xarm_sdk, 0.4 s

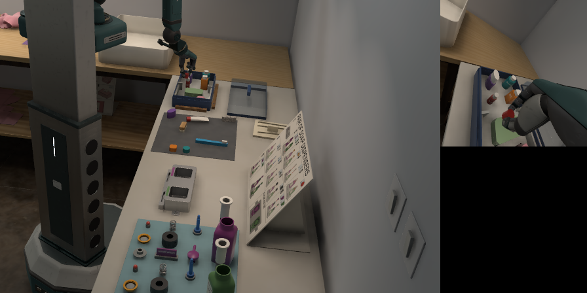R 532 -102 111, 0 1 -100, 97 -25 0, 7, tips 15 30 124, 17 59 125, 6 45 63. Base. Camera -1257 -1331 1026, 75 43 -51, 54 -84 10
arm.set_servo_cartesian([531.6, -101.7, 111.0, -179.8, -0.5, 75.2])
arm.set_gripper_position(61)
arm.move_thumb(15.0, 30.3, 124.2)
arm.move_index(16.6, 58.9, 125.5)
arm.move_middle(6.4, 45.4, 62.8)
base.move(0.0, 0.0, 0.0)

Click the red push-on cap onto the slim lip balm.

arm.set_servo_cartesian([588.3, -73.5, 94.9, -180.3, -0.7, 79.4])
arm.set_gripper_position(0)
arm.move_thumb(18.0, 47.2, 119.2)
arm.move_index(18.6, 43.9, 119.7)
arm.move_middle(6.4, 45.4, 62.7)
